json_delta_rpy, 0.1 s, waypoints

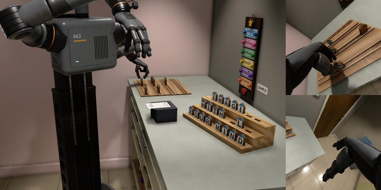R 505 -20 1240, 0 0 -100, 100 0 0, 96, tips 17 -13 122, 29 106 123, 6 107 125, -18 107 121. L -287 590 897, 0 0 -100, -47 -88 0, 21, tips 16 -28 123, 25 -65 125, 6 -66 124, -13 -41 67. Base. Camera 1325 -602 1400, -76 57 -30, 60 80 -1

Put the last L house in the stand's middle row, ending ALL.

{"right": {"position": {"x": 0.3, "y": 0.2, "z": -0.2}, "thumb": {"thumb_x": 0.0, "thumb_y": 0.1, "thumb_z": 0.0}}, "left": {"position": {"x": 4.6, "y": -2.3, "z": -16.1}, "rotation": {"roll": 0.2, "pitch": 0.1, "yaw": -0.1}, "grip": 0.14, "thumb": {"thumb_x": 0.0, "thumb_y": -5.0, "thumb_z": 0.0}, "index": {"index_x": 0.0, "index_y": 5.0, "index_z": 0.0}, "middle": {"middle_x": 0.0, "middle_y": 4.0, "middle_z": 0.0}, "ring": {"ring_x": -0.1, "ring_y": 0.0, "ring_z": -0.7}}}
